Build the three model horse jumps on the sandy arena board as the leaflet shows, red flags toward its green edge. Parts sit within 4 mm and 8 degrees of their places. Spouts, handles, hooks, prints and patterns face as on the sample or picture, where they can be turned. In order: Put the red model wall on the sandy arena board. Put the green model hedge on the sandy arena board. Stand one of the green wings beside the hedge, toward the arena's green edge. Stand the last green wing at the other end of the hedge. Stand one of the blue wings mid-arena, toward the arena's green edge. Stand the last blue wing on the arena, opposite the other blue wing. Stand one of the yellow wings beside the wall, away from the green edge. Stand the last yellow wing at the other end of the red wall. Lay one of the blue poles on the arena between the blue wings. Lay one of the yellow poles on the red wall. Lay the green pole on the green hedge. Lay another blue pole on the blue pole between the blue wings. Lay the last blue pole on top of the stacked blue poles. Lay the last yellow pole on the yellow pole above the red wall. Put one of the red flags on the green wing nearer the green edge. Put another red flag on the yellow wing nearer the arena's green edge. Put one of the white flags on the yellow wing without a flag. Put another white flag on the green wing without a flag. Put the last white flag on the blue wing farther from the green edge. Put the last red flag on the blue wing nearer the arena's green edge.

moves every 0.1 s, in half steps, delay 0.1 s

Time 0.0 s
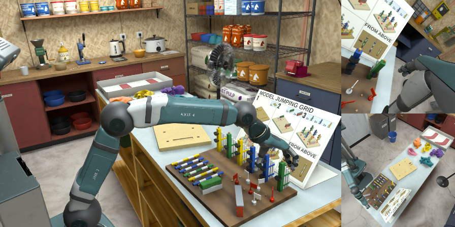C522 R576634444500600501599500511096t515488623i521606624m504606625e460575426

hold
R500498500
R500490500e500490500
R500480500e500478500
R500470500e500468500
R500462500e500462500
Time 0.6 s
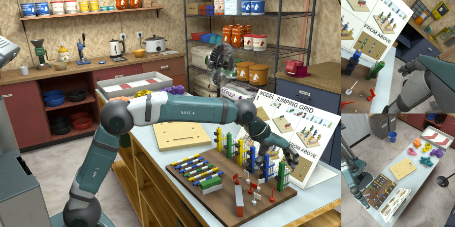C522 R576631444500600501599500511096t515488623i521606624m504606625e460573426

R500454500e500458500
R500446500e500456500
R500450500e500456500
R500454500e500456500
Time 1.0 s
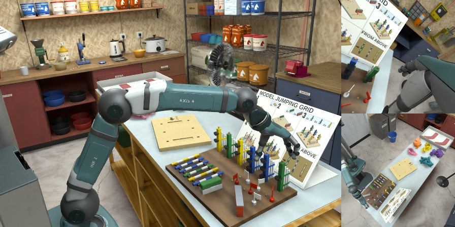C522 R576622444500600501599500511096t515488623i521606624m504606625e460565426

R500456500e500456500
R500454500e500456500
R500456500e500456500
R500458500e500456500
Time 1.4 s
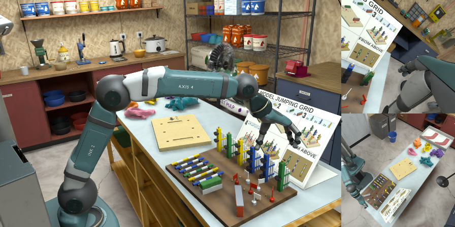C522 R576612444500600501599500511096t515488623i521606624m504606625e460555426

R500458500e500456500
R500456500e500456500
R500454500e500456500
R500458500e500458500
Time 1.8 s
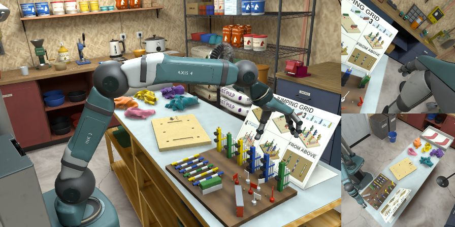C522 R576603444500600501599500511096t515488623i521606624m504606625e460546426

R500458500e500458500
R500458500e500458500
R500458500e500458500
R500460500e500458500
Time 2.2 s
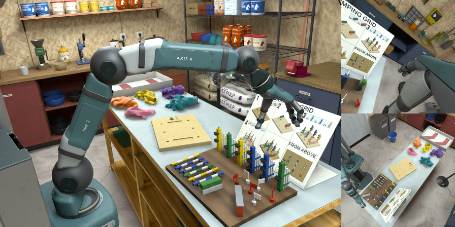C522 R576594444500600501599500511096t515488623i521606624m504606625e460537426

R500458500e500458500
R500458500e500458500
R500458500e500458500
R500460500e500458500
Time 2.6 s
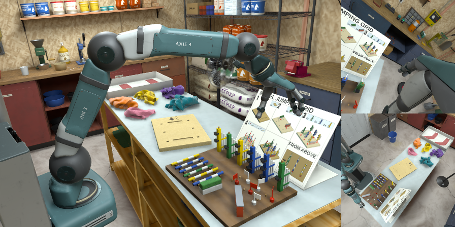C522 R576585444500600501599500511096t515488623i521606624m504606625e460528426

R500462500e500458500
R500466500e500458500
R500476500e500464500
R500488500e500480500
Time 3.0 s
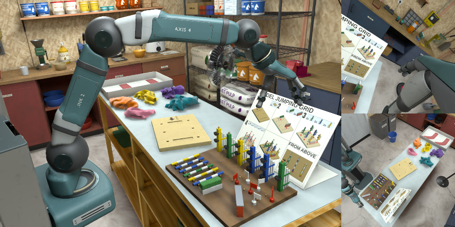C522 R576577444500600501599500511096t515488623i521606624m504606625e460519426

hold
hold
hold
hold
hold
